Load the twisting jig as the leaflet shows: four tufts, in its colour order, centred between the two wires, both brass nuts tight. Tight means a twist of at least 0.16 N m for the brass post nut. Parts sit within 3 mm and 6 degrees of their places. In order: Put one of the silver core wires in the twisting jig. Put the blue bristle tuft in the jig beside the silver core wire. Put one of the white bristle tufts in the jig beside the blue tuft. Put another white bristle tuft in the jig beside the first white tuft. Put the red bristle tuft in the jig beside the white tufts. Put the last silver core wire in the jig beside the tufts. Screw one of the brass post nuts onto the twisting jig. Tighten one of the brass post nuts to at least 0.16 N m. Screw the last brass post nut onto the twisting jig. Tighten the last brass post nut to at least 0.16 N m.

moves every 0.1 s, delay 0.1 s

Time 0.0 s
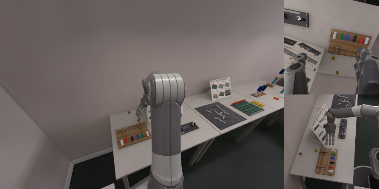C533 R514651404500600500411500454152t500408676i530590678m500590678r470590678e521542313

hold
Ri500503499r500503499
Ri500513494r500513494
Ri500520490r500520490
Ri500527483r500527483
Ri500521485r500521485
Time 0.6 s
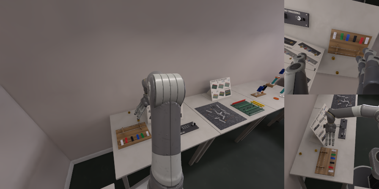C533 R514651404500600500411500454152t500407676i530610668m500590678r470610668e521542313

Ri500513489r500513489
Ri500507494r500507494
hold
Rt500501500m500499500
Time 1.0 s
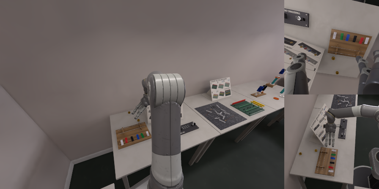C533 R514651404500600500411500454152t500407676i530625657m500590678r470625657e521542313

R496503499500503500500t500509500m500491500
R491508498500509500500t500512500m500488500
R487511498500512501500t500511499m500489499
R486512498500513501500t500509499m500490499
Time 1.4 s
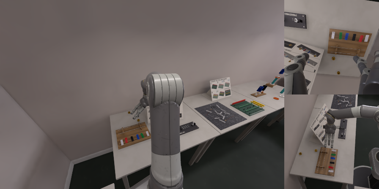C533 R511653403499600500407499465136t500419676i530625657m500578678r470625657e520542314

R487512498500513501500t500507500m500489500
R486512497500513501500t500507500m500488500
R486512497500513501500t500507500m500488500
R486512497500513501500t500507500m500488500
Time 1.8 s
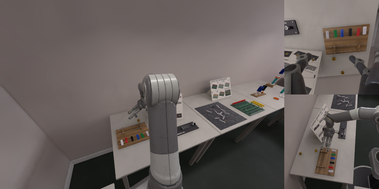C533 R505659402498600500401498485113t500427676i530625657m500564678r470625657e517543316

R487512498500513501500t500508500m500488500
R486512498500513501500t500508499m500488500
R486512497500513501500t500509500m500488497
R486512497500513501500t500509500m500488491
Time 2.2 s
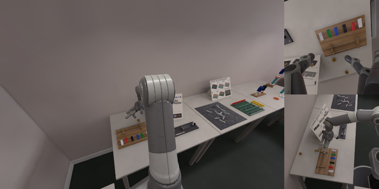C533 R499664401497600500400497503092t500435676i530625657m500551678r470625657e515544317

R486512497500513501500t500510500m500487485
R486512497500513501500t500510500m500488486
R486512497501513501500t500510500m500489491
R486512497501513501500t500511494m500490496
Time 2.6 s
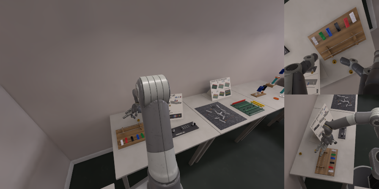C533 R492670400496600501404496526062t500447676i530625657m500532661r470625657e511545318

R486512498500513501500t500512489m500489499
R486511498500513501500t500512485m500490500
R487511498501512501500t500513487m500495500
R486512497501512501500t500510492m500496500
